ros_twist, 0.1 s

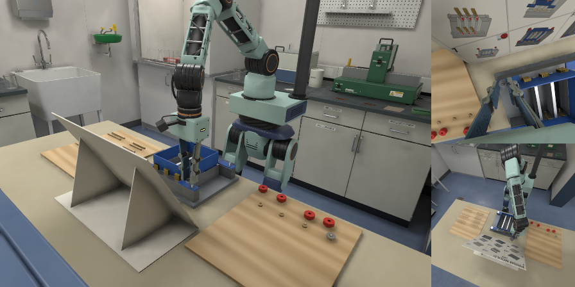R 577 117 102, 0 0 -100, -1 -100 0, 22. Base. Camera 1103 628 521, -72 -57 -40, -63 77 3

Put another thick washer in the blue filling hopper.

twist: {linear: {x: -0.023, y: 0.009, z: 0.001}, angular: {x: 0.00, y: 0.00, z: 0.00}}
gripper: {position: 0.000}
cmd_vel: {linear: {x: 0.000, y: 0.000}, angular: {z: 0.00}}
